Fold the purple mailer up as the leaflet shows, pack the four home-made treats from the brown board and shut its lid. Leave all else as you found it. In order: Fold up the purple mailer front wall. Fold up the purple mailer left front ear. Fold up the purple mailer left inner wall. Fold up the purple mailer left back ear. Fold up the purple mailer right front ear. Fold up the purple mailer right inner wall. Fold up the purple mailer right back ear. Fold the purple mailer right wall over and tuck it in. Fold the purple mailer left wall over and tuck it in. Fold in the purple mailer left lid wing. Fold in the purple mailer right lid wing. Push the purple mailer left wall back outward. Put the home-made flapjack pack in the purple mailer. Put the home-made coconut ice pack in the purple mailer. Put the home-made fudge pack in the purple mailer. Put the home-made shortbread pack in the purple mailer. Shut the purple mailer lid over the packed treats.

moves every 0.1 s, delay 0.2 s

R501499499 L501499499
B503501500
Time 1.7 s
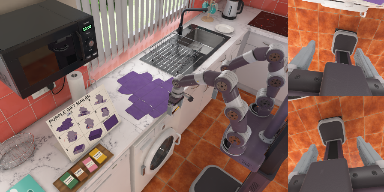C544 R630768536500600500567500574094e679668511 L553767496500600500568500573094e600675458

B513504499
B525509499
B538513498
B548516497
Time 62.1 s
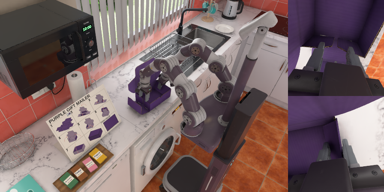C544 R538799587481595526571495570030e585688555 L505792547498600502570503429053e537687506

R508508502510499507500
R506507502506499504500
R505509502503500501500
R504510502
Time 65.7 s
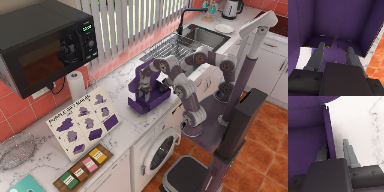C544 R542805590473585545570485570033e592698549 L506792547498600502570502429053e537687506

R498503499 L496491497505494503500
R500500500500500500500 L500500500500500500500
hold
hold
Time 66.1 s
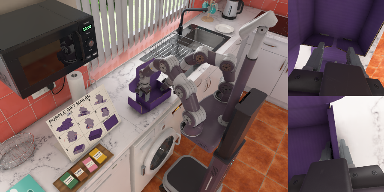C544 R541805589473586544570486570020e592698549 L505792547498600502570502429054e537687506

hold
R501500500502500499507
L500500499500500500503
R501501500 L498490497504494502500
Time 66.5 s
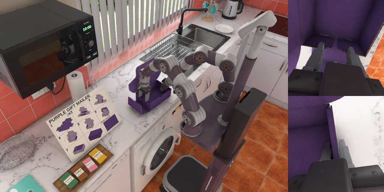C544 R541805589472586543569487571019e593698549 L505792548498600502570502429055e537687506

R501503500 L495476495509486505511
L493471491512477505500
L492477489511469501507
L491486488510464497500
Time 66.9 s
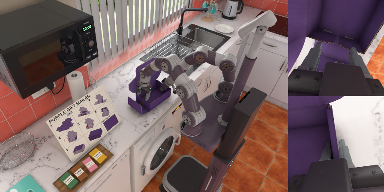C544 R541805589472586543569487571019e593698549 L504786546493599509579511439066e539682502

L491491488509463495500
L491494488508464493500
L490496489507465489500
L488498491506465486500
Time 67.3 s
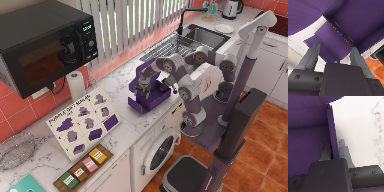C544 R541805589472586543569487571019e593698549 L500780541489598519598513488073e541676494

L486499491506465484500
L487498491506466485500
L488499492506466485500
L490507493505472484500
